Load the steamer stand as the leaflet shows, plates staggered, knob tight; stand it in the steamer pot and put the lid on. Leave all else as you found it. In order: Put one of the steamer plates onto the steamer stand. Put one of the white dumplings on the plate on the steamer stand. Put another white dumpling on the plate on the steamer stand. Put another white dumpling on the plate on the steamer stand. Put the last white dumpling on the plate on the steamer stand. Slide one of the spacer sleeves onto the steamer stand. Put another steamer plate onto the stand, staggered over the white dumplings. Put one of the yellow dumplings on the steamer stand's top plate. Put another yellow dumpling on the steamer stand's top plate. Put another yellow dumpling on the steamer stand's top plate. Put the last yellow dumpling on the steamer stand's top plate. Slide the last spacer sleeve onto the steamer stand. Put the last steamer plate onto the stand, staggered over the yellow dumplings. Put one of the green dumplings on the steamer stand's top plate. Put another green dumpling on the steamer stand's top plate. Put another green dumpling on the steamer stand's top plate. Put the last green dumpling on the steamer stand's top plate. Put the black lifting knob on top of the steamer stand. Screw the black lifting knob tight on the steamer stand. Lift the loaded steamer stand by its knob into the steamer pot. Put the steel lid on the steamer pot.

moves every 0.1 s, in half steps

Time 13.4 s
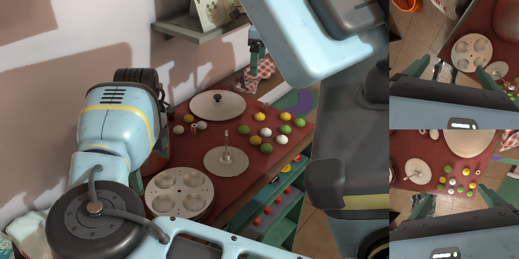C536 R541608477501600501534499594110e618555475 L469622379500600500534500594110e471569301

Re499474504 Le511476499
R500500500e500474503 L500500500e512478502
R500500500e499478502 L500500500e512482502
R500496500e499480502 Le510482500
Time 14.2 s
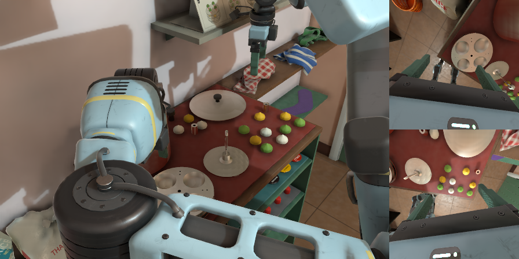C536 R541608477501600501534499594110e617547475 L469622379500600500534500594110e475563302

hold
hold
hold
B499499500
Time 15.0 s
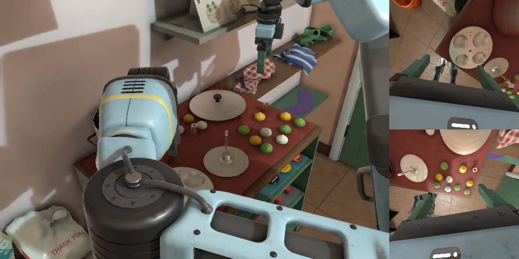C536 R548607480501600501533499594110e623547479 L477622381500600501532499595110e482563303

B469471508
B471473507
B477479506
B486488504
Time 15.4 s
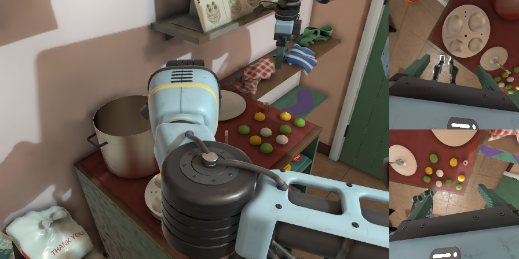C536 R560608486500600501531499595110e636547486 L492622385499600500531500595110e498563308

B495496501
hold
hold
hold
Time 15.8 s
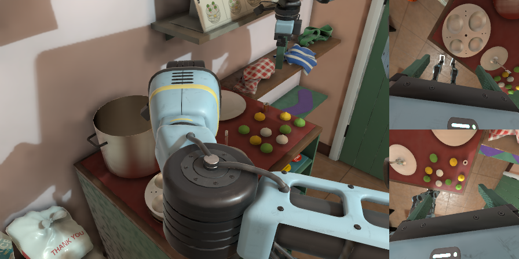C536 R560607486501600501531499595110e637547487 L491622385500600500530500595110e500563308

hold
hold
hold
hold
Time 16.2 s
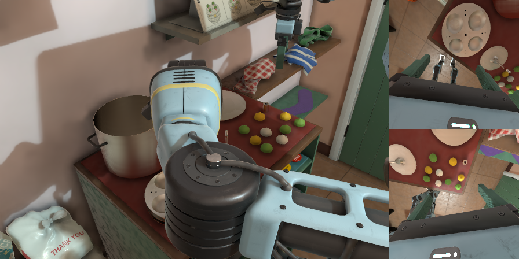C536 R560607486501600501531499595110e637547487 L492622385500600500531500595110e500563308

hold
R502500501
R502502501500502500500
R503504502499504502500
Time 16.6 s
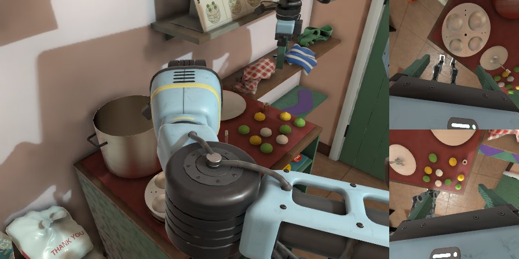C536 R561608486501600501532499595110e637547487 L492622385500600500531500595110e500563308

R505506504497504500500
R505508504497506500500
R505512504496508502500
R506514502496508502500
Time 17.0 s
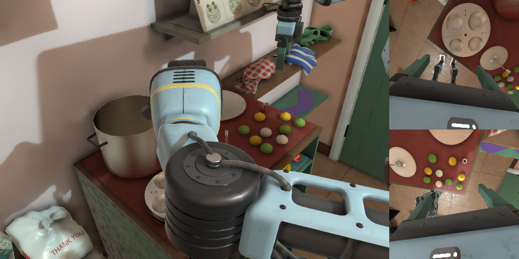C536 R562610487499600498537502593110e639550487 L492622385500600500531500595110e500563308

R506516502496508502500e512520502
R504518501496508502500e510528503
R503520500495508503500e508530503
R502522497493508502500e506526502
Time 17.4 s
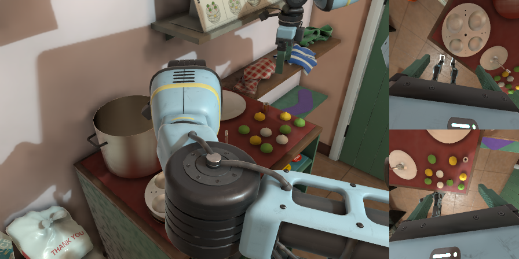C536 R563614487497600494542507590110e641555487 L492622385500600500531500595110e500563308

R499524494493510502500e503528502
R496528492493508502500e499536504
R492524491493506502500e496534505
R488528486493506499500e491530505
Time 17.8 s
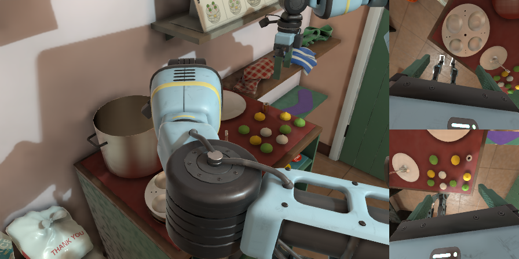C536 R562620485495599489548512587110e641562488 L492622385500600500531500595110e500562308

R485530480493506499500e487532507
R481526479494504501500e486532504
R477522477496502502500e482530506
R476522476494502501500e478526508
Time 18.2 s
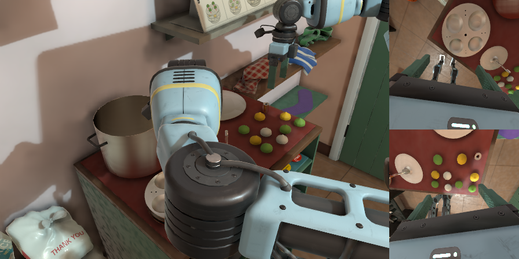C536 R557625481495599485550516585110e638569489 L492622385500600500531500595110e500563308

R472520475e472522506
R468518472497498500500e465522505
R468516472498496499500e465514505
R472512475e463510504
